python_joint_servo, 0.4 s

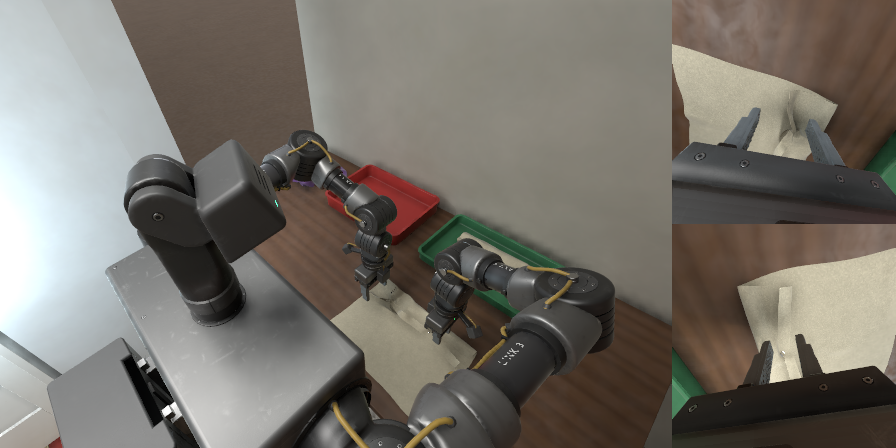R joints 85 10 -113 94 -66 -6 82, 481 -91 881, 0 0 -100, -100 -1 0, 33. L joints 86 17 -114 102 -66 -9 85, 463 131 887, 0 0 -100, 100 1 0, 64. Torso joints 822. Base. Camera 10 -310 1755, 44 58 -68, 73 -67 -9
right.servo_j([1.486, 0.181, -1.978, 1.639, -1.156, -0.107, 1.440])
right.gripper.move(0.033)
left.servo_j([1.507, 0.290, -1.998, 1.788, -1.144, -0.152, 1.489])
left.gripper.move(0.064)
torso.move(0.822)
base.move(0.000, 0.000, 0.000)

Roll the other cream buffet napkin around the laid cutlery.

right.servo_j([1.495, 0.244, -1.974, 1.749, -1.170, -0.138, 1.486])
left.servo_j([1.506, 0.320, -2.001, 1.825, -1.144, -0.170, 1.493])
left.gripper.move(0.058)
